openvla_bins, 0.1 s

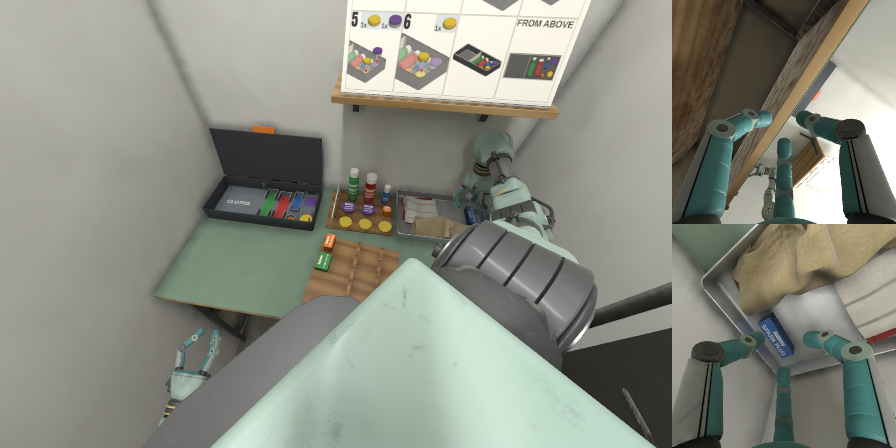R 477 -71 827, 18 62 76, -34 -68 64, 50, tips 0 -33 147, 29 17 146, -29 16 147. L -363 321 671, 12 -78 61, -87 -38 -32, 33, tips 0 25 147, 21 -12 147, -22 -12 147. Base. Head -42 52. Camera 1504, 0 -61 -79

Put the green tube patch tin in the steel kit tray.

128 128 128 128 128 128 89 128 128 128 128 128 128 128 128 128 128 128 128 128 128 128 60 128 128 128 128 128 128 128 128 128 128 128 128 128 128
